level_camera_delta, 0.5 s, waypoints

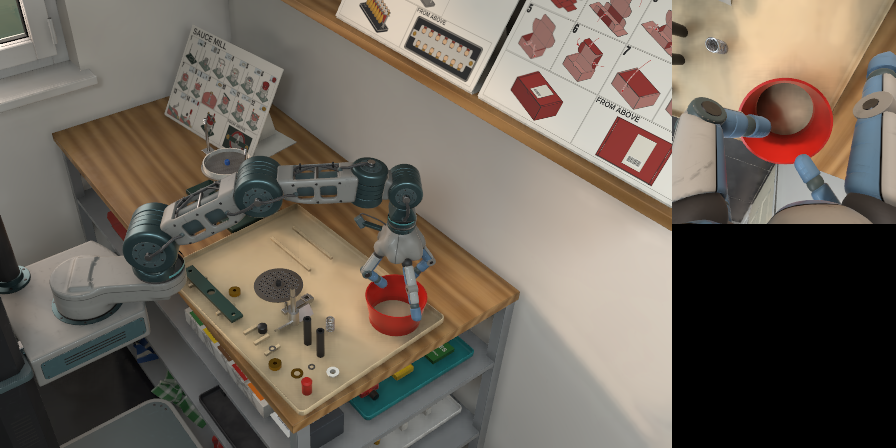R 142 1146 1218, 0 100 0, 96 0 28, 44, tips 0 -33 145, 118 0 144, 0 31 144, -118 0 143. Base. Camera 1263, 0 63 78, 100 -1 0

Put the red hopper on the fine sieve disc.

R500500500500501500616t500439512i475500514m500563514r524500514 B500500500
